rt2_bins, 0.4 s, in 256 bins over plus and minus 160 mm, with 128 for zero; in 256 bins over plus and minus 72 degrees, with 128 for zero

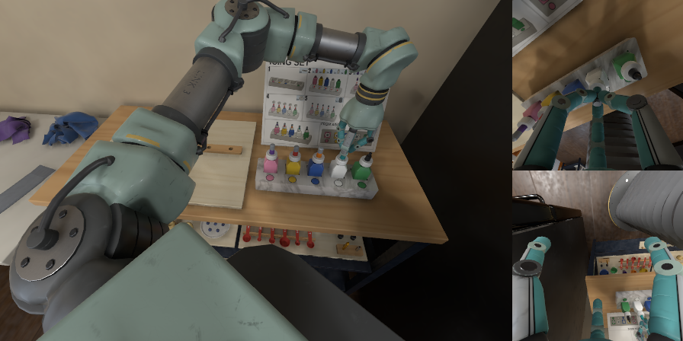R 335 -255 1122, 0 0 -100, 0 100 0, 142, tips 0 -82 147, 71 41 147, -71 41 147. L 568 140 1006, 0 0 -100, 57 -82 0, 7, tips 0 10 145, 9 -5 146, -12 -7 146. Base. Head 41 49. Camera 85 50 1399, 50 43 -75, 65 -76 0

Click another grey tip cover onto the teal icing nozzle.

0 128 128 128 128 128 128 0 128 128 128 128 128 128 128 128 128 128 127 120 128 128 128 222 128 129 129 128 128 128 128 128 128 128 128 128 128 128
